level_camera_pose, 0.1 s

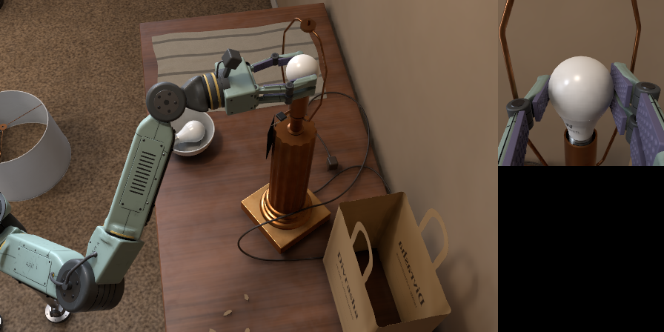R 94 780 685, 96 0 28, 28 0 -96, 56. Camera 1338, 0 85 53, 100 0 0
R524695421596500528528500404056

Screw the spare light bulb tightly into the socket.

R524695421586501552552499414071
